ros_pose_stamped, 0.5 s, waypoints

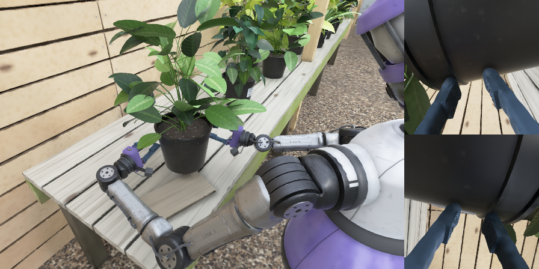R 547 280 185, 48 87 11, 3 -14 99, 29. L 510 513 189, 68 -72 10, 1 -14 -99, 30. Camera -227 489 720, 80 -18 -57, -21 -98 0
right_pose: {position: {x: 0.5473, y: 0.2802, z: 0.1846}, orientation: {x: 0.196, y: 0.639, z: 0.728, w: 0.155}}
right_gripper: {position: 0.0288}
left_pose: {position: {x: 0.5099, y: 0.5128, z: 0.1885}, orientation: {x: -0.275, y: 0.611, z: -0.701, w: 0.244}}
left_gripper: {position: 0.0300}

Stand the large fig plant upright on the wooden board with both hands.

right_pose: {position: {x: 0.4118, y: 0.3559, z: 0.1919}, orientation: {x: 0.173, y: 0.640, z: 0.737, w: 0.133}}
right_gripper: {position: 0.0299}
left_pose: {position: {x: 0.3776, y: 0.5611, z: 0.1927}, orientation: {x: -0.276, y: 0.603, z: -0.702, w: 0.259}}
left_gripper: {position: 0.0302}
